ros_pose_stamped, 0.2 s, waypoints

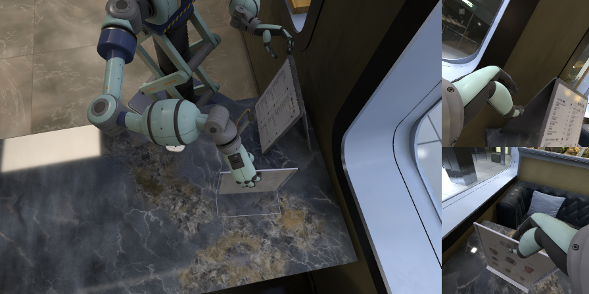R 659 -404 1054, 24 34 -91, 71 -70 -8, 0, tips 16 39 124, 22 54 125, 4 52 125, -12 51 121. L 481 81 967, 77 -57 -29, -64 -70 -33, 34, tips 15 -22 124, 21 -71 125, 4 -71 125, -12 -72 122. Camera 770 -749 1998, -23 34 -91, 83 56 0
right_pose: {position: {x: 0.6594, y: -0.4037, z: 1.0542}, orientation: {x: -0.903, y: -0.372, z: -0.178, w: 0.116}}
right_gripper: {position: 0.0000}
right_thumb: {thumb_x: 0.0161, thumb_y: 0.0390, thumb_z: 0.1240}
right_index: {index_x: 0.0217, index_y: 0.0537, index_z: 0.1245}
right_middle: {middle_x: 0.0039, middle_y: 0.0519, middle_z: 0.1251}
right_ring: {ring_x: -0.0117, ring_y: 0.0508, ring_z: 0.1209}
left_pose: {position: {x: 0.4805, y: 0.0808, z: 0.9671}, orientation: {x: 0.708, y: -0.381, z: 0.588, w: 0.084}}
left_gripper: {position: 0.0339}
left_thumb: {thumb_x: 0.0152, thumb_y: -0.0222, thumb_z: 0.1242}
left_index: {index_x: 0.0208, index_y: -0.0712, index_z: 0.1251}
left_middle: {middle_x: 0.0039, middle_y: -0.0711, middle_z: 0.1249}
left_ring: {ring_x: -0.0125, ring_y: -0.0716, ring_z: 0.1216}

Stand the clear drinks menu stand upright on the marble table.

right_pose: {position: {x: 0.6976, y: -0.3735, z: 1.0551}, orientation: {x: -0.896, y: -0.389, z: -0.180, w: 0.118}}
right_thumb: {thumb_x: 0.0183, thumb_y: 0.0649, thumb_z: 0.1119}
right_index: {index_x: 0.0201, index_y: 0.0399, index_z: 0.1184}
right_middle: {middle_x: 0.0050, middle_y: 0.0442, middle_z: 0.1206}
right_ring: {ring_x: -0.0115, ring_y: 0.0495, ring_z: 0.1204}
left_pose: {position: {x: 0.4803, y: 0.0813, z: 0.9672}, orientation: {x: 0.708, y: -0.381, z: 0.589, w: 0.084}}
left_gripper: {position: 0.0340}
left_thumb: {thumb_x: 0.0150, thumb_y: -0.0215, thumb_z: 0.1242}
left_middle: {middle_x: 0.0039, middle_y: -0.0712, middle_z: 0.1249}
left_ring: {ring_x: -0.0124, ring_y: -0.0715, ring_z: 0.1220}
